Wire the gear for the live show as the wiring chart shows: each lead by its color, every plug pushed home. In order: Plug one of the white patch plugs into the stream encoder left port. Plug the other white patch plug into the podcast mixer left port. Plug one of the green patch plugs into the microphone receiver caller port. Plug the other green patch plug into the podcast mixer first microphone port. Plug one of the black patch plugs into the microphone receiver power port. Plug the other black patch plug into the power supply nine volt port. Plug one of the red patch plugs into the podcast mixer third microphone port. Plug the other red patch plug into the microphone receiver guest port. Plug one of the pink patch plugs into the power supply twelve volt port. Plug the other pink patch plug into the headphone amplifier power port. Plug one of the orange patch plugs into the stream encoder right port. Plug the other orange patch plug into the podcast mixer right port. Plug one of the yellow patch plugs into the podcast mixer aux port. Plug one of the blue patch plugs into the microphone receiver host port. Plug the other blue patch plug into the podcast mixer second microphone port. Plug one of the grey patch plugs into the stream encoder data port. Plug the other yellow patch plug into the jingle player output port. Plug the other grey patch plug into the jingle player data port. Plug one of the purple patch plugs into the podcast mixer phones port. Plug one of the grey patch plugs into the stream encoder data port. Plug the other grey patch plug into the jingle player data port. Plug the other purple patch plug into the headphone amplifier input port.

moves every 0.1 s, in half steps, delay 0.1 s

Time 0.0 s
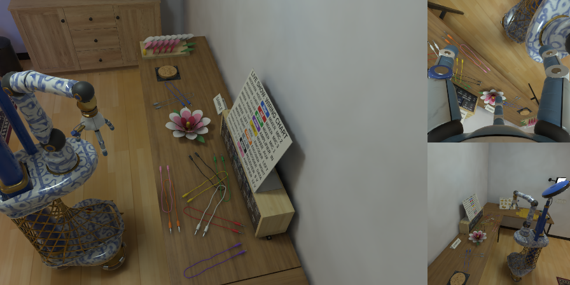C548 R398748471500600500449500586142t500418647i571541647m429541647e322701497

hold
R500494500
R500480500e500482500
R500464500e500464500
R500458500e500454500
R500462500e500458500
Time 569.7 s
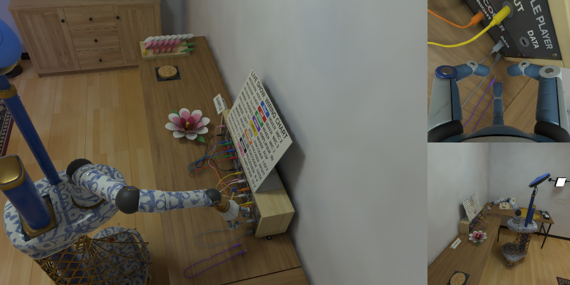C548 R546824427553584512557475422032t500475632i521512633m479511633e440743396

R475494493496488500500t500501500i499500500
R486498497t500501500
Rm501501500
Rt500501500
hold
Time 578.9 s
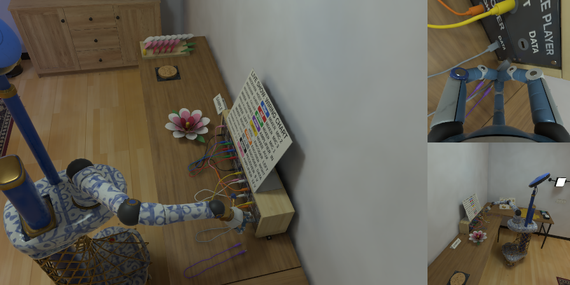C548 R555827425558579520565470430001t500490633i505502631m492505634e442756394

R496484526504522490500i491495494
R496488521503516492500
R497492514504512494500i492496494
hold
R499498503
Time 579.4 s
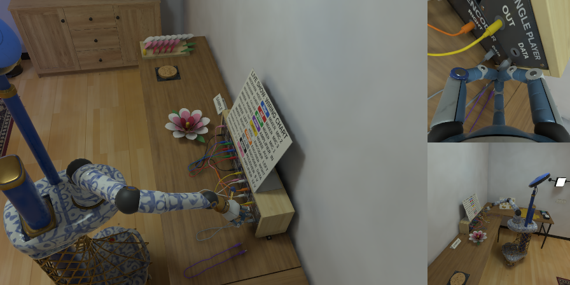C548 R555825430566574514552468421001t500490633i505502631m492505634e442745399

hold
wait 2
R503498501
R506496504
R509496507
R509496507500502500500
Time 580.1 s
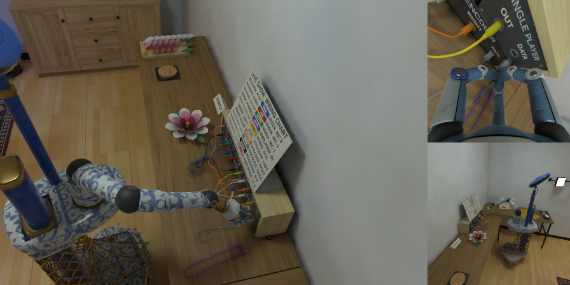C548 R556824430566574514552468421001t500490633i505502631m492505634e443746399

R507496506
R507496506
R509496505
R509498505
R506500504502500499500
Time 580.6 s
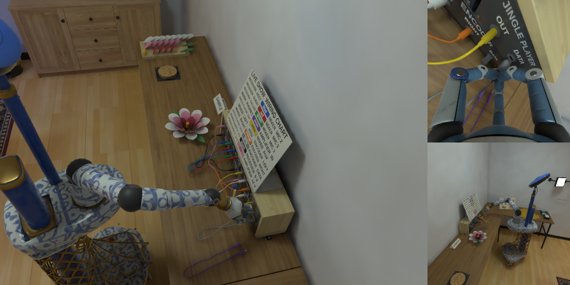C548 R558823432566574513551468420001t500490633i505502631m492505634e445746401

R504502500
R503502497
R504504498
R504504498
R504504498
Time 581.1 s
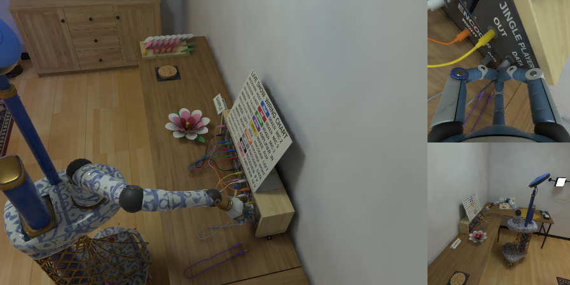C548 R559824432566574514551469420001t500490633i505502631m492505634e445748401

R503504497
R503504497
R504504498
R504504498
R504504498
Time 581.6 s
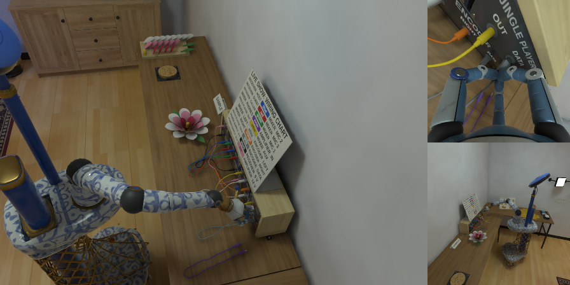C548 R560825431566574514551469420001t500490633i505502631m492505634e446749401

R506504498t500509494i490495493m512492490
R500500500t500510493i489494492m513491489
R499498503t500511492i489494491m514491488
hold
hold
